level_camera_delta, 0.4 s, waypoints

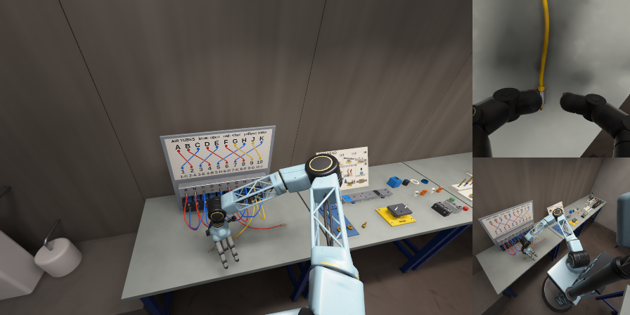R -88 940 538, -1 100 0, 52 1 -86, 19, tips 0 -22 158, 30 124 158, 0 20 160, -30 125 157. Base. Head -9 36. Camera 1004, 0 58 81, 100 0 0

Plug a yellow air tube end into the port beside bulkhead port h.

R495563513500504500501t500500500i500501499m500499501r500500500 E499500
